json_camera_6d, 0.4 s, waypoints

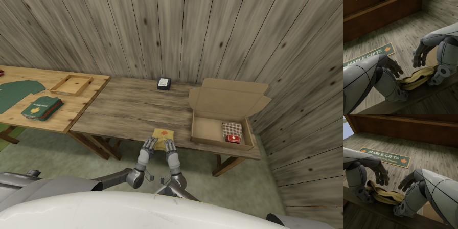R -36 200 748, -32 -54 78, 4 -83 -56, 51, tips 13 17 134, 25 83 135, 6 85 135, -11 84 131. L -108 190 757, 41 -49 77, -5 83 56, 50, tips 13 -18 134, 25 -86 136, 6 -83 136, -11 -83 131. Base. Head 9 52. Camera 735, 0 -62 -78
{"right": {"position": [-0.036, 0.200, 0.748], "rotation": [-0.946, 0.145, -0.289, 0.045, -0.827, -0.561], "gripper": 0.051, "thumb": [0.013, 0.017, 0.134], "index": [0.025, 0.083, 0.135], "middle": [0.006, 0.085, 0.135], "ring": [-0.011, 0.084, 0.131]}, "left": {"position": [-0.108, 0.190, 0.757], "rotation": [0.913, 0.260, -0.314, -0.045, 0.830, 0.556], "gripper": 0.050, "thumb": [0.013, -0.018, 0.134], "index": [0.025, -0.086, 0.136], "middle": [0.006, -0.083, 0.136], "ring": [-0.011, -0.083, 0.131]}, "base": [0.000, 0.000, 0.000], "head": [0.150, 0.900]}

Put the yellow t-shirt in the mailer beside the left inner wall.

{"right": {"position": [-0.036, 0.199, 0.747], "rotation": [-0.946, 0.144, -0.290, 0.046, -0.826, -0.562], "gripper": 0.046, "thumb": [0.013, 0.019, 0.134], "index": [0.025, 0.081, 0.135], "middle": [0.006, 0.083, 0.135], "ring": [-0.011, 0.081, 0.131]}, "left": {"position": [-0.108, 0.188, 0.754], "rotation": [0.910, 0.262, -0.322, -0.047, 0.836, 0.546], "gripper": 0.043, "thumb": [0.013, -0.020, 0.134], "index": [0.025, -0.081, 0.135], "middle": [0.006, -0.081, 0.136], "ring": [-0.011, -0.081, 0.131]}, "base": [0.000, 0.000, 0.000], "head": [0.143, 0.901]}
